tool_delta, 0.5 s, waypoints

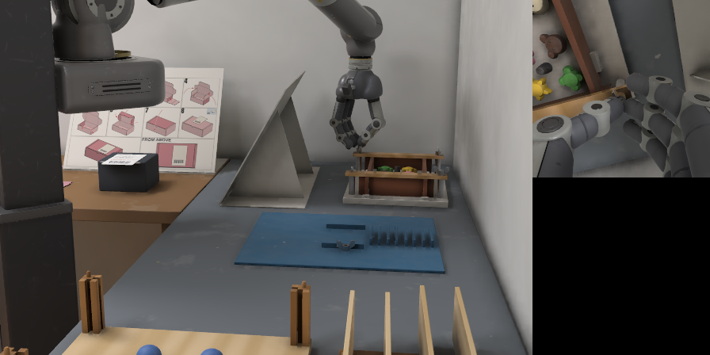R 231 351 1898, 0 100 0, -87 0 50, 0, tips 0 -10 172, 30 14 176, 0 13 177, -30 14 176. Base. Camera 453, 0 23 97, 100 1 0

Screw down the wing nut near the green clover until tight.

R500500508500500545515t500488505i500503502m500504502r500503502 B500500500
